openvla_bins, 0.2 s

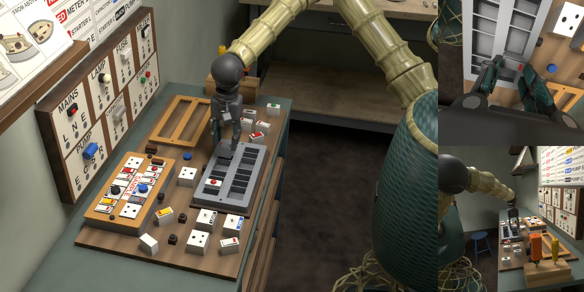R 22 -19 1415, 0 79 61, -95 -18 24, 43. Camera 965, -1 -79 -62

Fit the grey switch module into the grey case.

130 129 131 128 125 125 69
